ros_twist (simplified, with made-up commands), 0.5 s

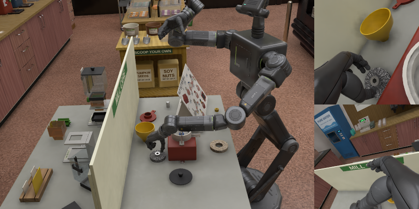R 453 -37 625, 39 76 -51, 88 -47 -2, 96, tips 15 -12 123, 21 106 124, 4 106 125, -13 107 122, -28 104 102. L 610 89 61, 0 0 -100, -64 77 0, 45, tips 15 -17 124, 24 -77 125, 6 -77 125, -10 -40 66, -21 -39 60. Base. Camera 971 1421 1133, -24 -83 -50, -95 31 -7

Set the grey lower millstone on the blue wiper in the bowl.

right_twist: {linear: {x: 0.000, y: 0.000, z: 0.000}, angular: {x: 0.00, y: 0.00, z: 0.00}}
right_gripper: {position: 0.096}
right_thumb: {thumb_x: 0.000, thumb_y: 0.000, thumb_z: 0.000}
right_index: {index_x: 0.000, index_y: 0.000, index_z: 0.000}
right_middle: {middle_x: 0.000, middle_y: 0.000, middle_z: 0.000}
right_ring: {ring_x: 0.000, ring_y: 0.000, ring_z: 0.000}
right_little: {little_x: 0.000, little_y: 0.000, little_z: 0.000}
left_twist: {linear: {x: 0.000, y: 0.001, z: -0.054}, angular: {x: 0.01, y: 0.00, z: 0.00}}
left_gripper: {position: 0.045}
left_thumb: {thumb_x: 0.000, thumb_y: 0.000, thumb_z: 0.000}
left_index: {index_x: 0.000, index_y: 0.000, index_z: 0.000}
left_middle: {middle_x: 0.000, middle_y: 0.000, middle_z: 0.000}
left_ring: {ring_x: 0.000, ring_y: 0.000, ring_z: 0.000}
left_little: {little_x: 0.000, little_y: 0.000, little_z: 0.000}
cmd_vel: {linear: {x: 0.000, y: 0.000}, angular: {z: 0.000}}
